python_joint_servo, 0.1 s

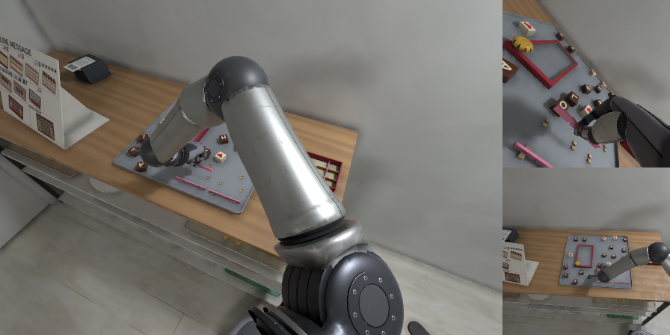R joints 118 21 21 88 -91 -65 135, 547 -271 860, 2 -8 -100, 22 -97 9, 0, tips 13 34 105, 14 45 106, 6 37 55, -8 35 50. Torso joints 760. Base. Head -46 52. Camera 104 -56 1426, 43 -45 -78, -72 -70 0
arm.servo_j([2.060, 0.363, 0.368, 1.536, -1.584, -1.126, 2.358])
arm.gripper.move(0.000)
arm.move_thumb(0.013, 0.034, 0.105)
arm.move_index(0.014, 0.045, 0.106)
arm.move_middle(0.006, 0.037, 0.055)
arm.move_ring(-0.008, 0.035, 0.050)
torso.move(0.760)
base.move(0.000, 0.000, 0.000)
head.move(-0.801, 0.900)

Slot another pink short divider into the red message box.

arm.servo_j([2.122, 0.417, 0.333, 1.582, -1.518, -1.186, 2.411])
arm.move_thumb(0.014, 0.041, 0.103)
arm.move_index(0.015, 0.039, 0.103)
arm.move_middle(0.006, 0.037, 0.056)
arm.move_ring(-0.008, 0.035, 0.049)
